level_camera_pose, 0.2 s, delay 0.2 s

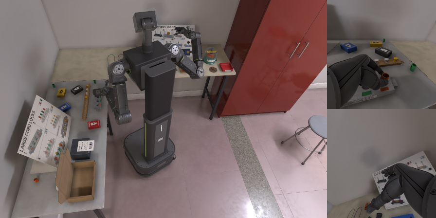R 158 943 1644, -93 32 17, 17 -1 98, 81, tips 13 -10 103, 18 89 104, 3 90 105, -11 90 102, -24 88 86. L -460 1265 1226, -15 70 69, 98 0 21, 3, tips 12 -27 104, 13 -47 105, 5 -38 53, -9 -36 47, -18 -35 43. Base. Camera 1309, 5 77 64, 100 -6 0
R539736661407532517517499598081t500500500i500500500m500500500r500500500l500500500 L385816556485570569598500521003t500500500i500500500m500500500r500500500l500500500 B500500500

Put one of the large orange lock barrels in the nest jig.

L385817556482559579598500522000t501491498i501508497m500501501
